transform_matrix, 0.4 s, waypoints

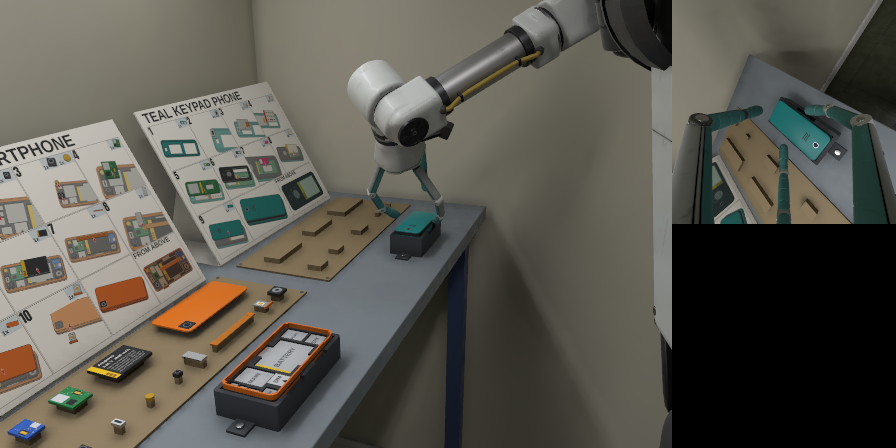R 251 -719 72, -17 -59 -79, 23 75 -62, 74, tips 0 -43 200, 38 21 200, -38 21 200. Base. Camera 204 380 431, 17 -93 -33, -99 -17 -4
matrix: -0.957 0.233 -0.174 0.251 0.291 0.751 -0.593 -0.719 -0.008 -0.618 -0.787 0.072; gripper: 0.074; thumb: 0.000 -0.043 0.200; index: 0.038 0.021 0.200; middle: -0.038 0.021 0.200
base: 0.000 0.000 0.000

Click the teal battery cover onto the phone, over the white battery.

matrix: -0.957 0.233 -0.175 0.254 0.291 0.750 -0.593 -0.709 -0.007 -0.619 -0.786 0.144; gripper: 0.075; thumb: 0.000 -0.044 0.200
base: 0.000 -0.001 0.000
